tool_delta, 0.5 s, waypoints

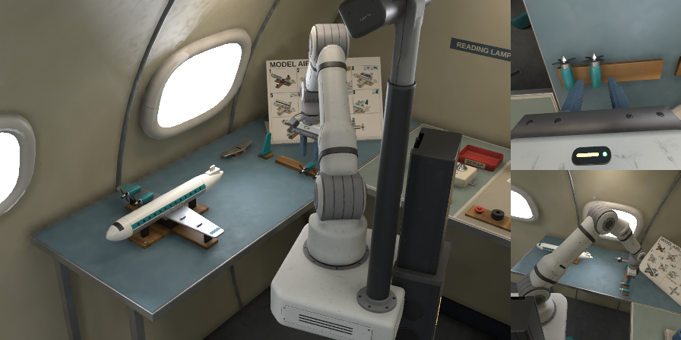R 178 1010 1899, 0 100 -1, -77 1 64, 39. Base. Camera 1080, 0 49 87, 100 0 0

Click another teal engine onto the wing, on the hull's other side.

R499500534499500500500 B500500500
